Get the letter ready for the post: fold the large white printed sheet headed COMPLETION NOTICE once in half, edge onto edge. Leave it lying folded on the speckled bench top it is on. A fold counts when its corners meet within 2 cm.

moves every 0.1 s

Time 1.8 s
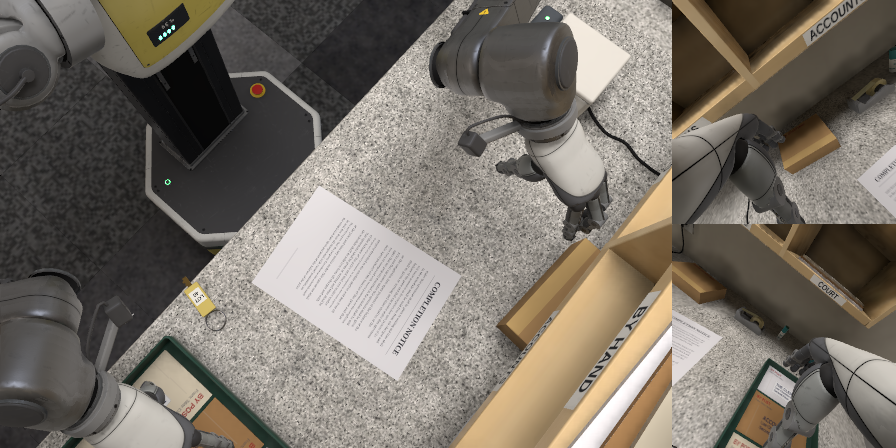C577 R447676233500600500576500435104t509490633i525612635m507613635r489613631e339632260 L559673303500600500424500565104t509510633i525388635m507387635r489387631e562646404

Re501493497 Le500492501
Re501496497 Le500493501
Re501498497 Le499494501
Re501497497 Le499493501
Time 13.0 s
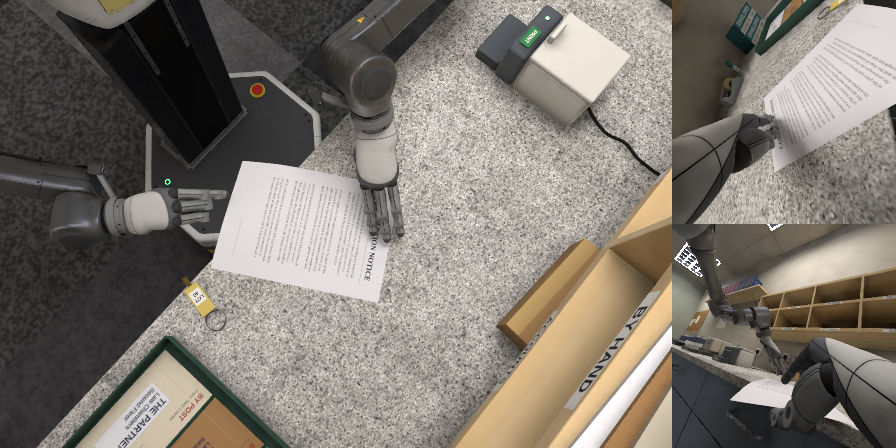C577 R439730319578556530562423482024t514523634i516578635m507547580r489544572e315676327 L513729329525596512500487599038t530395600i529347608m505335611r481343605e551661418

R500502491500496499500 L524497494501516501500i500497497
R499502491500496498500 L516499496500514500500i500497497
R499503491500496498500 L508502499500510500500
R499503491499496499500 L502509501500506500500i500498497
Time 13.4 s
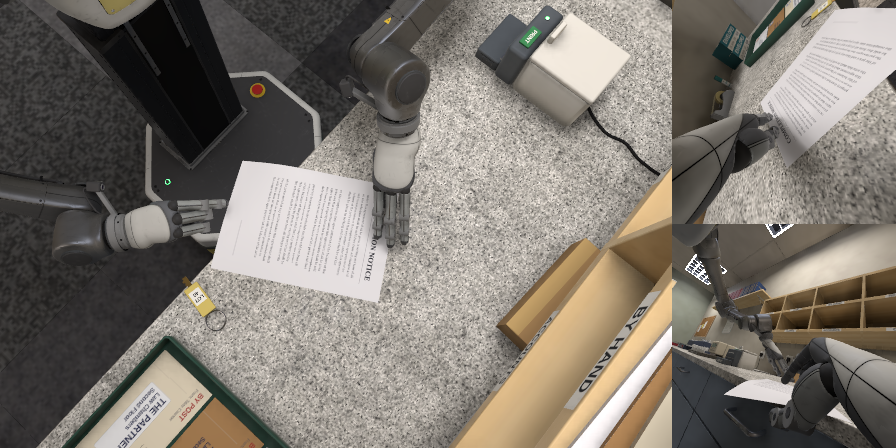C577 R438731315577554534561422486024t514523634i516578635m507547580r489544572e318677320 L519730327527596508518486597039t530395600i529345605m505335610r481343605e556653420

R500502492499497499500 L500515501
R499501495500498499500 L500512501i500498498
Li500499498
Li501498497
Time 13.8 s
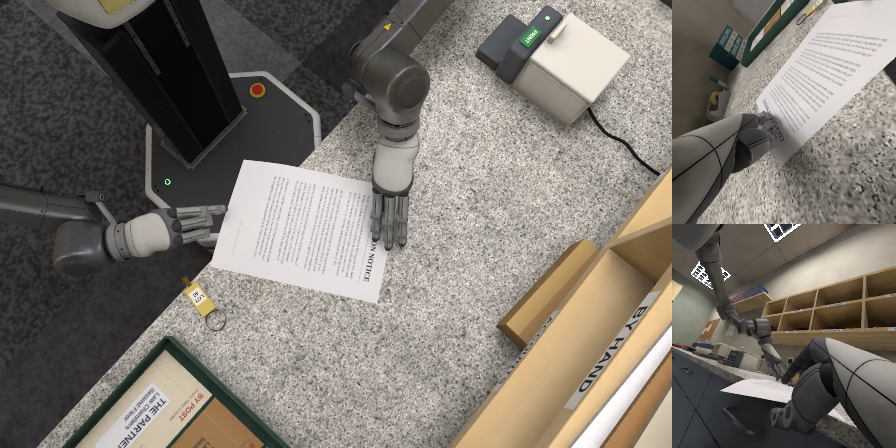C577 R438731313577553536560421488024t514523634i516578635m507547580r489544572e319677316 L519734327526596507520487597040t530395600i528344604m504333609r481343605e555655420

Li501501500
R501500500 Li500501501
R506502498499501500500
R511504496499502500500 Lm500502503
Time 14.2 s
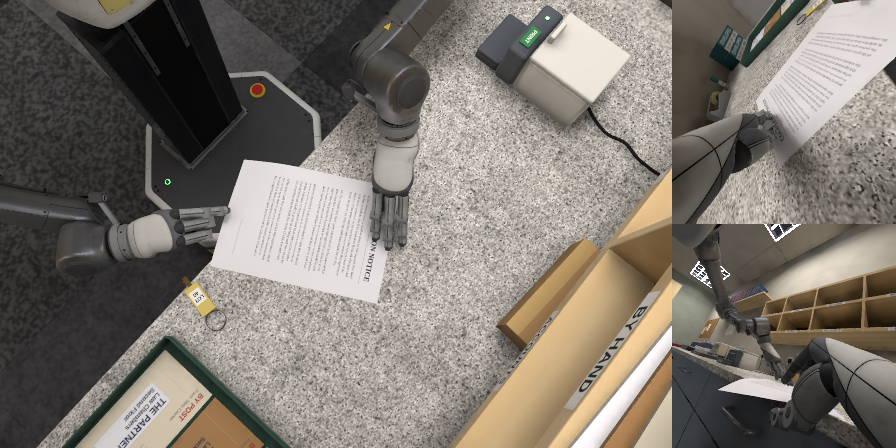C577 R440732312577553535560421488024t514523634i516578635m507547580r489544572e320677316 L519734327526596507519487597040t530395600i529345604m504333609r481343605e555656420

R514502497
R515499498 Li500501501
R513497499 Lm501503503
R509495499
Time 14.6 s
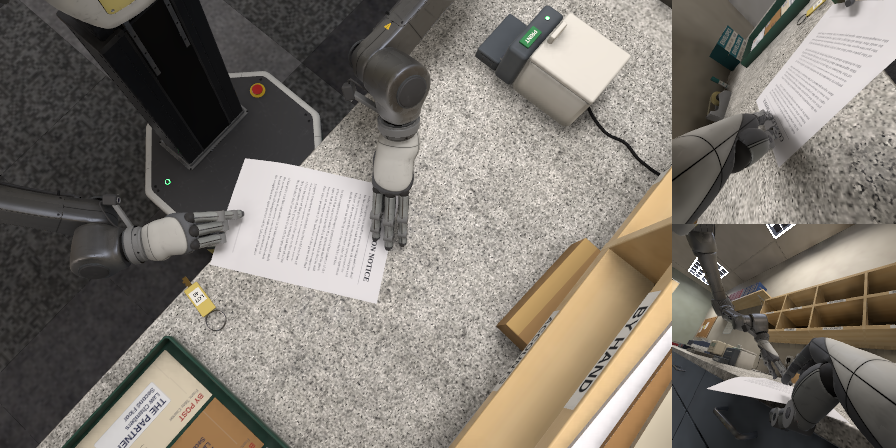C577 R446732311577553534560421487024t514523634i516578635m507547580r489544572e323681315 L519734327526596507520488597040t530395600i529345604m505333609r481343605e555656420

R506491500 Lm501503503
R504488500 Lm501503504
R502491500
hold
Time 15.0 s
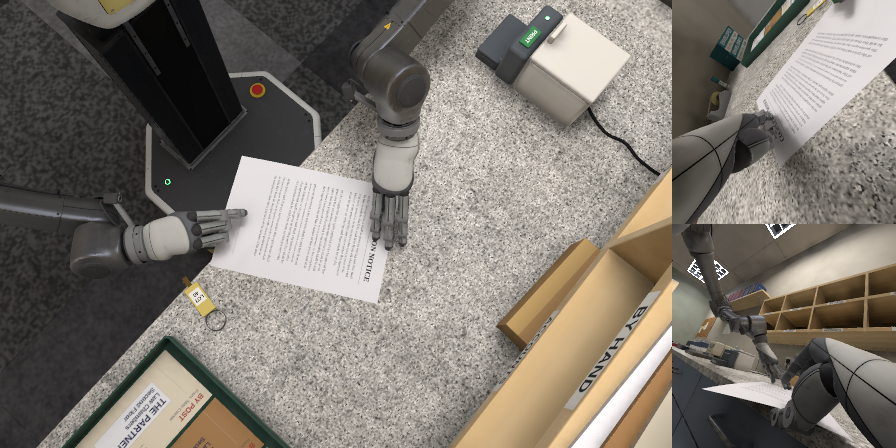C577 R447728310577553534560421487024t514523634i516578635m507547580r489544572e323680314 L519734327526596507519488597040t530395600i529345605m505333609r481343605e555656420

Lm501504504
hold
Rt501503500i500499500
Rt501506500i500496500
hold
Rt501505500i500496500
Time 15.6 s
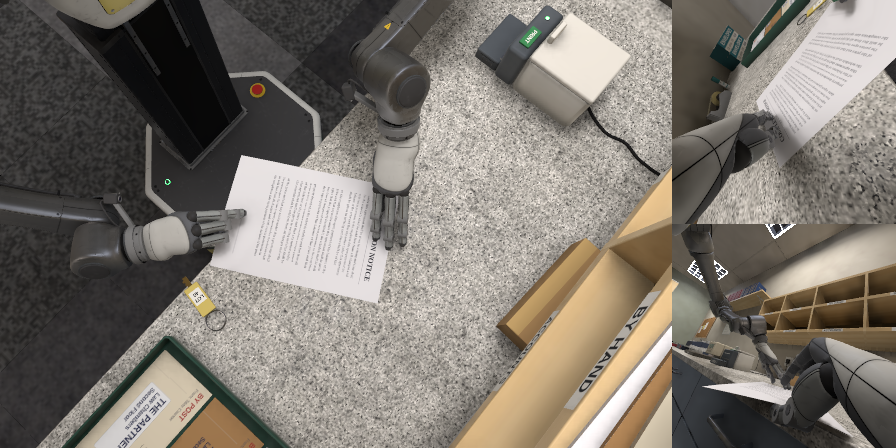C577 R447729310577553534560421487017t515528634i517575635m507547580r489544572e323680314 L519734327526596507519488597039t530395600i529345605m505334610r481343605e555656421

Rt501504500i500496500
Rt501504500i500496500
Rt501503500i500496500
Rt501503500i500496500
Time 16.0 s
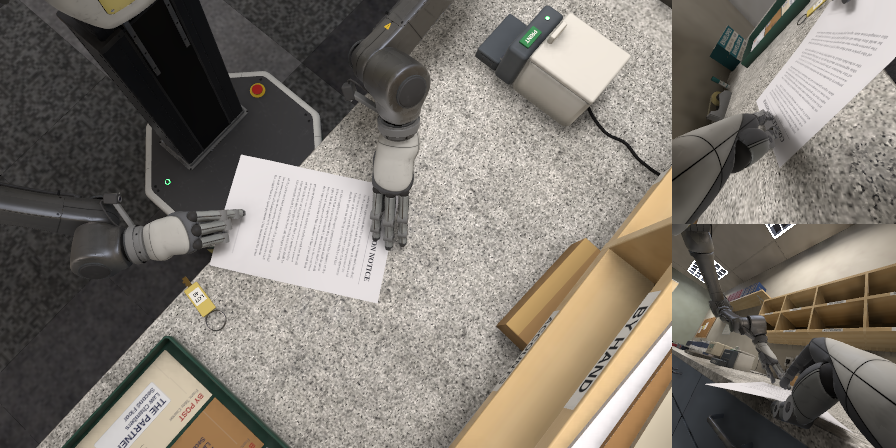C577 R447729310577553534560421487010t516533634i517571635m507547580r489544572e323680314 L519734327526596507519488597039t530395600i529345605m505334610r481343605e555656421

Rt501504500i500496500
Ri500496500 Lm501504504
Rt501504500i500496500
Rt501503500i500495500
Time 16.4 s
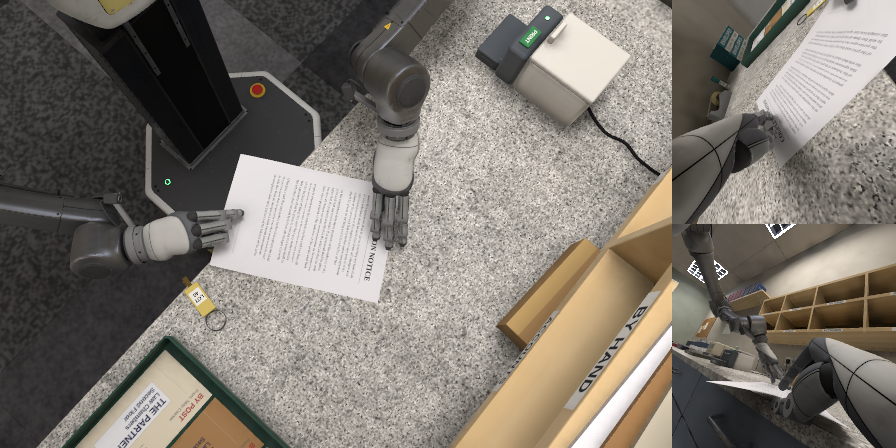C577 R447729310577553534560421487003t516538634i517566635m507547580r489544572e323680314 L519734327526596507519488597039t530395600i529345605m505335610r481343605e555656421

Rt500503500i500495500 Lm501504505
Rt500503500i500495500
Rt501503500i501495500
Rt501504500i501495500
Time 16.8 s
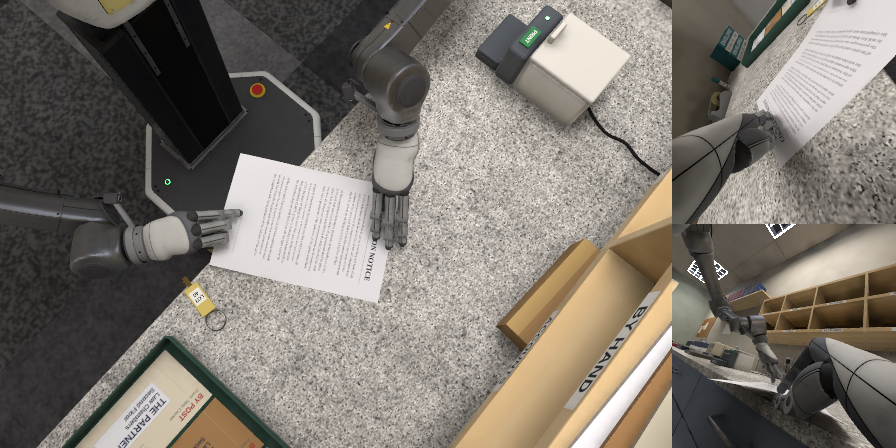C577 R447729310577553534560421487000t517541634i518559636m507547581r489544572e323680314 L519734327526596507519488597039t530395600i529345605m505335610r481343605e555656421

Rt501504500i501495500
Rt501504500i501495499
Rt501504500i501493498
Rt501506500 Lm500503504
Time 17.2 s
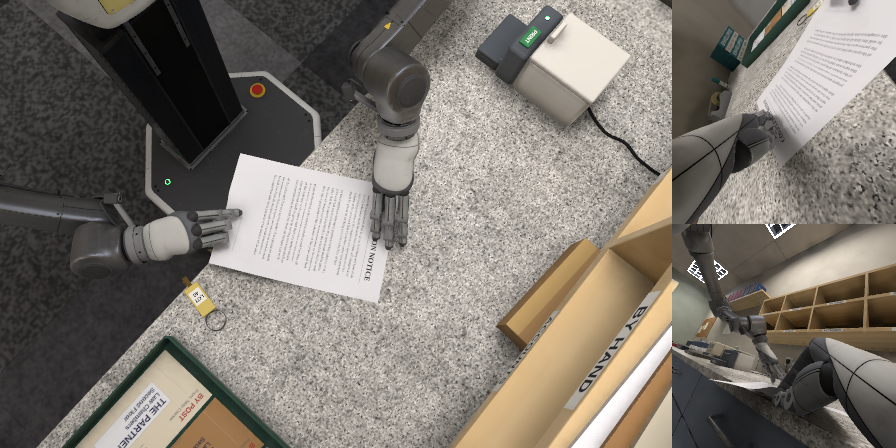C577 R447729310577553534560421487000t517543635i518558636m507547581r489544572e323680314 L519734327526596507519488597039t530395600i529345605m505335611r481343605e555656421

Rt501507500i500498500
Rt501506498i501495498m500500499r500500499
Rt501511496i501488496m500500498r500500498 Lm501503502
Rt502516494i502484494m500500496r500500497 Lm501502501
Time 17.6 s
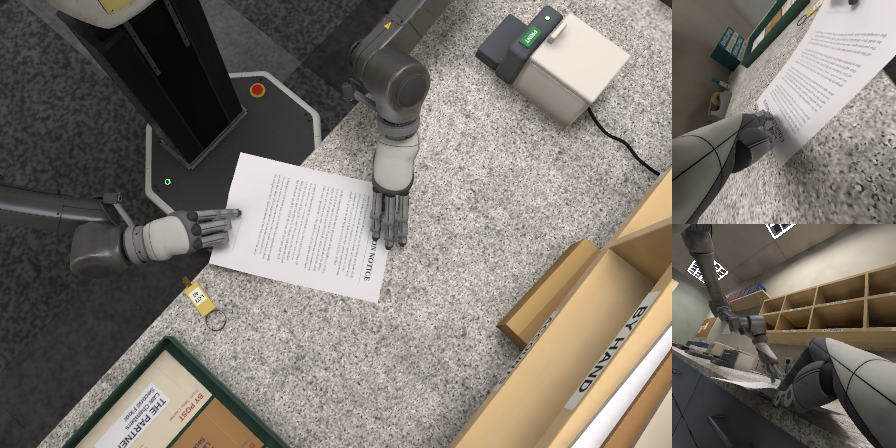C577 R447729310577553534560421487000t517542636i518556636m507547579r489544570e323680314 L519734327526596507519488597039t530395600i529345605m505334610r481343605e555656421

Rt502518494r500500497 Lm501503502
Rt502519494i502485494m500500497r500500497
Rt502519494m500500497r500500497 Lm501503504
Rt503519494m500500497r500500497
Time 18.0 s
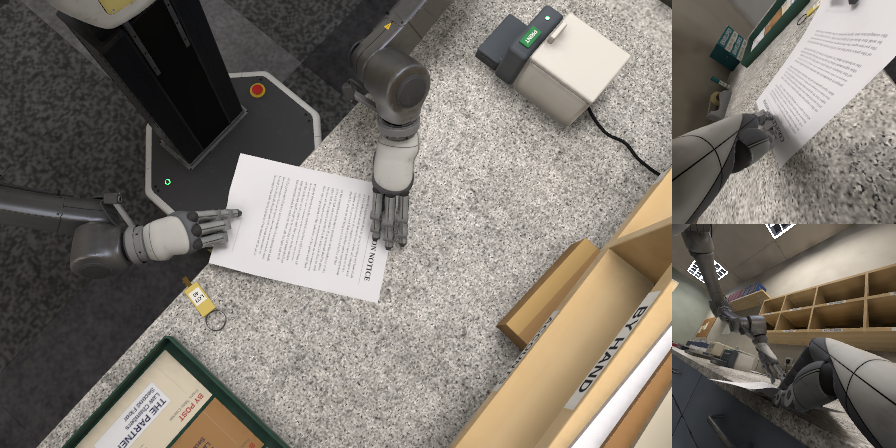C577 R447729310577553534560421487000t517543636i518557636m507547575r489544566e323680314 L519734327526596507519488597039t530395600i529345605m505334610r481343605e555656421

Rt502518494i503485494m500500497r500500497
Rt502517494m500500497r500501497
Rt502517495m500500497r500501497
R500497501t502517495m500500497r500501497
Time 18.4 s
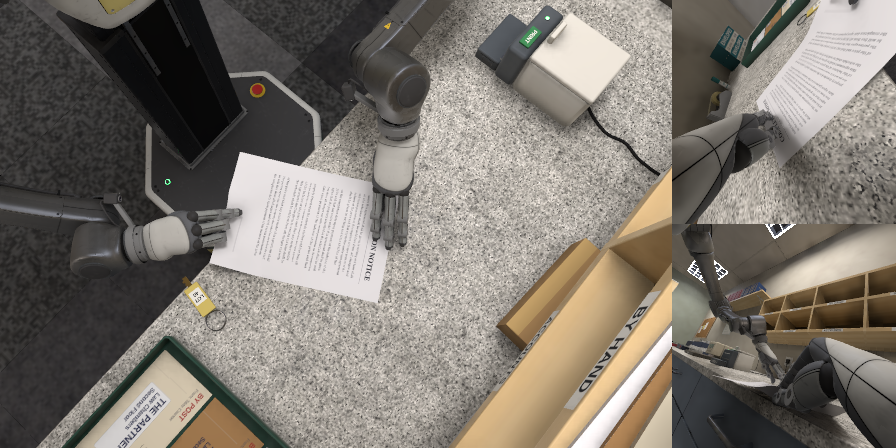C577 R447729310577553534560421487000t517545636i519558636m507547571r489545562e323680314 L519734327526596507519488597039t530395600i529345605m505334610r481343605e555656421

R503488501501500501500t502516495m500501497r500501498
R505478500501500502500t502516495r500501499
R506473499501500502500t502516495r500502499
R505475499501500502500t502516495
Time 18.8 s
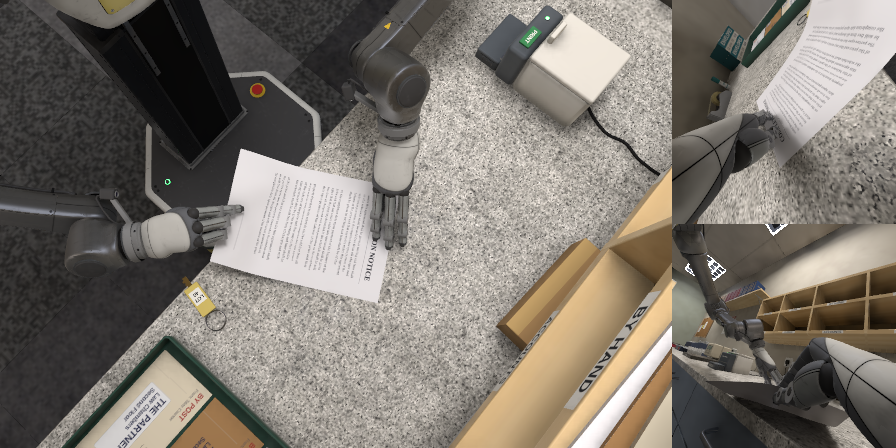C577 R449720310576555535562423486000t518545636i519559637m507548568r489547560e321677312 L519734327526596507519488597039t530395600i529345605m505334610r481343605e555656421

R503485500t502515494
R501494501t502515494
Rt502515495
Rt502516495
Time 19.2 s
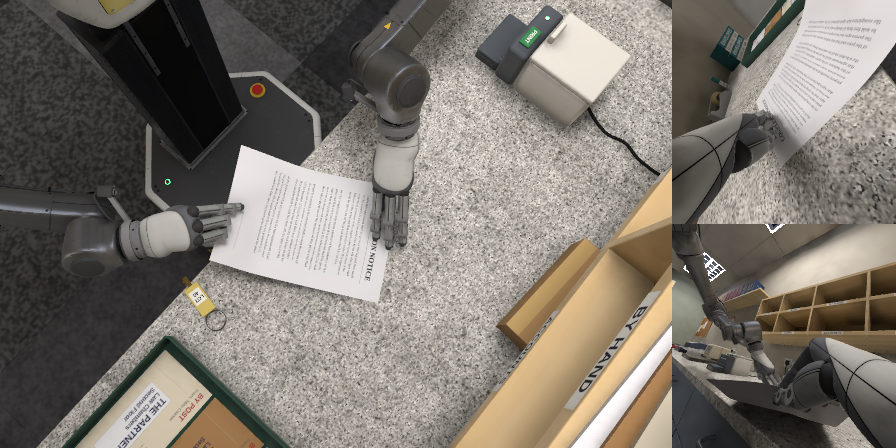C577 R450717310576555535563423486000t517545635i519558636m507548568r489547560e321676311 L519734327526596507519488597039t530395600i529345605m505334610r481343605e555656421

Rt502516495
Rt502516495
Rt502515495
Rt502515495
R500499501t502515495
R504489500501501503500t502515495
R509475499501501507500t502515495
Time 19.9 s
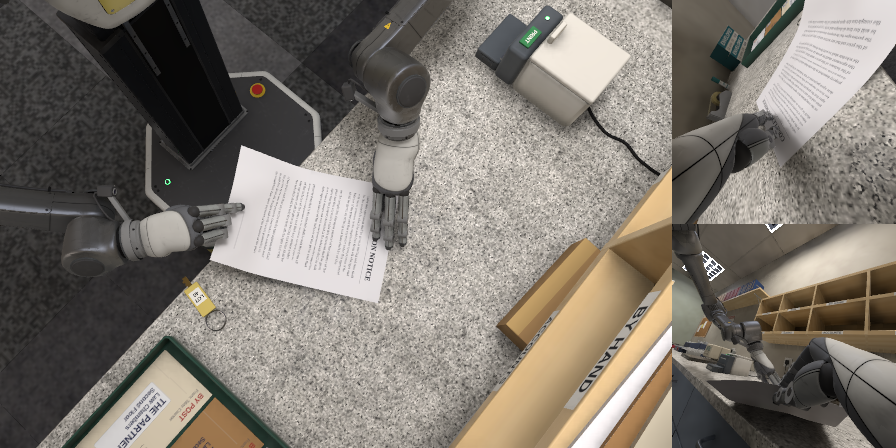C577 R451716310575556535564424485000t518545636i519559636m507548568r489547560e320675310 L519734327526596507519488597039t530395600i529345605m505334610r481343605e555656421

R513469498502500510500t502515495
R514469497502500510500t502515495
R516471497502500511500t502515495
R517473497503500513500t502515495
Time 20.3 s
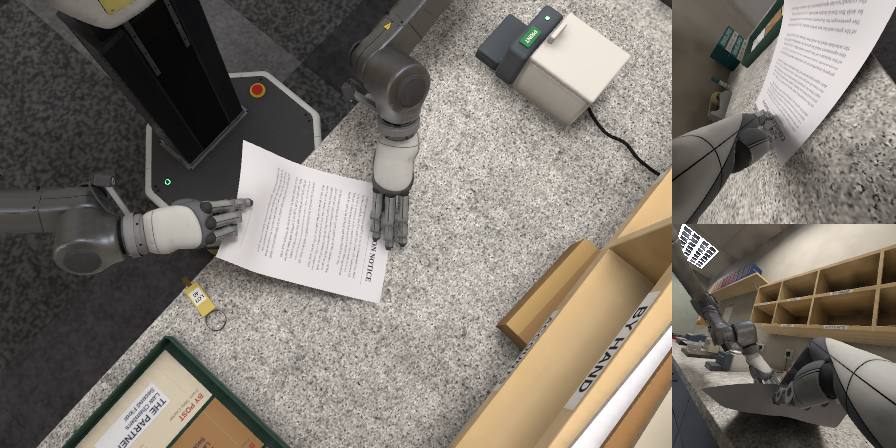C577 R456704308566566537574435483000t518545636i519559637m507548568r489547560e321669299 L519734327527596507519488597039t530395600i529345605m505334610r481343605e555656421

R519474496504500516500t502515495
R520475496504500518500t502515495
R521476496504500518500t502515495
R521479496504500518500t502515495
